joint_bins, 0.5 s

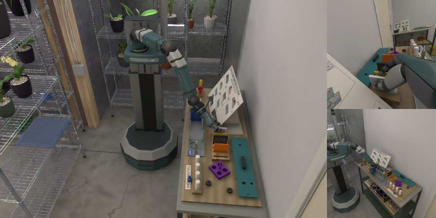R joints -45 80 64 -26 65, 587 577 102, 3 79 -61, 100 -2 1, 7, tips 15 31 124, 15 63 125, 7 44 74. Torso joints 801. Base. Camera 1806 388 1236, -77 -10 -63, -10 99 -3

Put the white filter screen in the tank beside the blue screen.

128 128 128 128 128 0 128 133 128 129 122 128 128 128 128 128 128 128 128
